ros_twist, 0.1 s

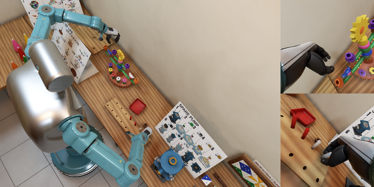R 430 -320 49, 0 0 -100, 97 25 0, 17, tips 15 30 125, 21 62 126, 4 63 126. L 541 320 262, 0 -1 -100, -99 12 0, 29, tips 15 -25 124, 21 -69 126, 4 -69 125. Base. Camera 50 -596 1532, 31 34 -89, 85 -53 10

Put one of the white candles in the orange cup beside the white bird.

right_twist: {linear: {x: 0.000, y: 0.000, z: 0.000}, angular: {x: 0.00, y: 0.00, z: 0.00}}
right_gripper: {position: 0.008}
right_thumb: {thumb_x: 0.000, thumb_y: 0.017, thumb_z: 0.000}
right_index: {index_x: 0.000, index_y: -0.022, index_z: 0.000}
right_middle: {middle_x: 0.000, middle_y: -0.023, middle_z: 0.000}
left_twist: {linear: {x: 0.000, y: 0.000, z: 0.000}, angular: {x: 0.00, y: 0.00, z: 0.00}}
left_gripper: {position: 0.029}
left_thumb: {thumb_x: 0.000, thumb_y: 0.000, thumb_z: 0.000}
left_index: {index_x: 0.000, index_y: 0.000, index_z: 0.000}
left_middle: {middle_x: 0.000, middle_y: 0.000, middle_z: 0.000}
cmd_vel: {linear: {x: 0.000, y: 0.000}, angular: {z: 0.00}}
